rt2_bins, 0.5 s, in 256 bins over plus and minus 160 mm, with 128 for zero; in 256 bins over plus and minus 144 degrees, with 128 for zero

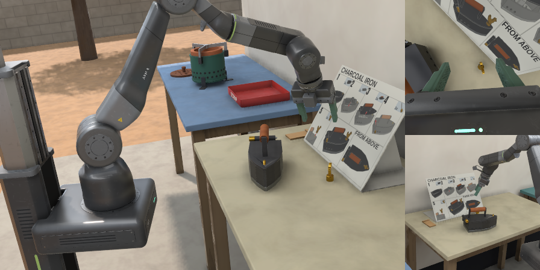R 679 156 993, 24 31 -92, 88 -47 7, 80. Camera 417 -1144 1469, -6 93 -36, 99 3 -10

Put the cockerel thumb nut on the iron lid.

0 146 105 73 113 139 138 70
